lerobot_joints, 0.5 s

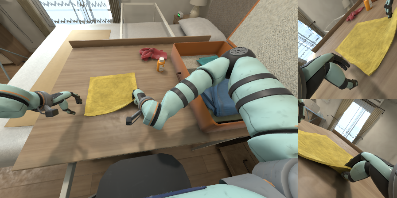R joints 95 40 -95 134 51 -107 157, 434 6 24, 31 24 -92, 93 10 34, 1, tips 13 34 104, 18 47 106, 3 48 105. L joints 83 100 -83 138 75 -54 78, 423 264 35, -8 -8 -99, -98 20 6, 40, tips 12 -13 105, 18 -66 105, 4 -66 105. Torso joints 192. Base. Head -9 46. Camera 169 -11 430, 54 -10 -83, -15 -99 3
{"right_j1.pos": 95.1, "right_j2.pos": 40.2, "right_j3.pos": -95.4, "right_j4.pos": 134.3, "right_j5.pos": 50.6, "right_j6.pos": -106.9, "right_j7.pos": 156.7, "right_grip.pos": 1, "right_thumb_x.pos": 12.9, "right_thumb_y.pos": 34.2, "right_thumb_z.pos": 103.5, "right_index_x.pos": 17.7, "right_index_y.pos": 47.3, "right_index_z.pos": 105.6, "right_middle_x.pos": 3.2, "right_middle_y.pos": 48.5, "right_middle_z.pos": 105.2, "left_j1.pos": 82.5, "left_j2.pos": 99.7, "left_j3.pos": -83.0, "left_j4.pos": 138.2, "left_j5.pos": 75.0, "left_j6.pos": -53.9, "left_j7.pos": 77.5, "left_grip.pos": 50, "left_thumb_x.pos": 12.5, "left_thumb_y.pos": -13.0, "left_thumb_z.pos": 104.6, "left_index_x.pos": 17.7, "left_index_y.pos": -65.9, "left_index_z.pos": 105.3, "left_middle_x.pos": 3.5, "left_middle_y.pos": -66.1, "left_middle_z.pos": 105.2, "t1.pos": 191.8, "forward.pos": 0.0, "left.pos": 0.0, "turn_left.pos": 0.0, "pan.pos": -8.6, "tilt.pos": 45.7}

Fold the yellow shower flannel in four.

{"right_j1.pos": 95.1, "right_j2.pos": 40.2, "right_j3.pos": -95.4, "right_j4.pos": 134.2, "right_j5.pos": 50.6, "right_j6.pos": -106.9, "right_j7.pos": 156.7, "right_grip.pos": 0, "right_thumb_x.pos": 13.9, "right_thumb_y.pos": 47.5, "right_thumb_z.pos": 98.6, "right_index_x.pos": 16.9, "right_index_y.pos": 36.1, "right_index_z.pos": 101.1, "right_middle_x.pos": 3.5, "right_middle_y.pos": 43.4, "right_middle_z.pos": 102.8, "left_j1.pos": 85.0, "left_j2.pos": 103.3, "left_j3.pos": -81.5, "left_j4.pos": 136.3, "left_j5.pos": 91.3, "left_j6.pos": -45.6, "left_j7.pos": 47.8, "left_grip.pos": 54, "left_thumb_x.pos": 12.5, "left_thumb_y.pos": -11.7, "left_thumb_z.pos": 104.6, "left_index_x.pos": 17.7, "left_index_y.pos": -67.1, "left_index_z.pos": 105.3, "left_middle_x.pos": 3.6, "left_middle_y.pos": -67.2, "left_middle_z.pos": 105.2, "t1.pos": 191.8, "forward.pos": -0.1, "left.pos": 0.0, "turn_left.pos": 0.0, "pan.pos": -8.5, "tilt.pos": 45.7}
